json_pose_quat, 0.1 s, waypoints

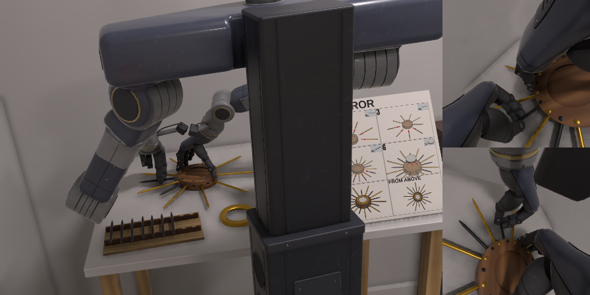R 537 84 832, -4 1 -100, 75 66 -3, 96, tips 16 -20 119, 21 109 123, 4 108 125, -12 105 122, -28 101 104. L 554 186 823, -9 2 -100, -98 18 9, 1, tips 15 -38 124, 24 -54 126, 7 -54 126, -10 -42 56, -22 -41 51. Base. Camera -773 248 1479, 90 -17 -40, -22 -97 -9
{"right": {"position": [0.537, 0.084, 0.832], "rotation": [0.021, -0.411, -0.911, 0.006], "gripper": 0.096, "thumb": [0.016, -0.020, 0.119], "index": [0.021, 0.109, 0.123], "middle": [0.004, 0.108, 0.125], "ring": [-0.012, 0.105, 0.122], "little": [-0.028, 0.101, 0.104]}, "left": {"position": [0.554, 0.186, 0.823], "rotation": [0.026, 0.639, -0.768, -0.037], "gripper": 0.001, "thumb": [0.015, -0.038, 0.124], "index": [0.024, -0.054, 0.126], "middle": [0.007, -0.054, 0.126], "ring": [-0.010, -0.042, 0.056], "little": [-0.022, -0.041, 0.051]}, "base": [0.000, 0.000, 0.000]}

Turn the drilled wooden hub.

{"right": {"position": [0.538, 0.082, 0.828], "rotation": [0.019, -0.409, -0.912, 0.003], "thumb": [0.011, -0.014, 0.120], "index": [0.022, 0.102, 0.125], "middle": [0.005, 0.106, 0.125], "little": [-0.028, 0.101, 0.105]}, "left": {"position": [0.553, 0.180, 0.822], "rotation": [-0.004, 0.628, -0.778, -0.005], "thumb": [0.016, -0.051, 0.120], "index": [0.022, -0.048, 0.123], "middle": [0.006, -0.047, 0.122], "ring": [-0.010, -0.042, 0.057], "little": [-0.021, -0.041, 0.051]}, "base": [0.000, 0.001, -0.001]}
